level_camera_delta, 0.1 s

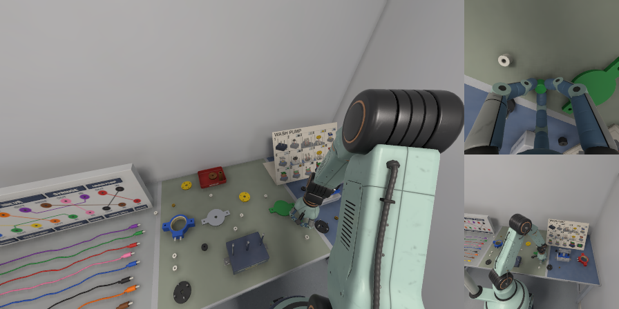R 309 682 350, 0 100 -1, -30 0 95, 14, tips 0 -17 146, 12 7 146, -13 7 146. Base. Camera 700, 0 64 77, 100 0 0

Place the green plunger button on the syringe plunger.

R502487501500500500486t500507497i491495495m509495495 B500500500
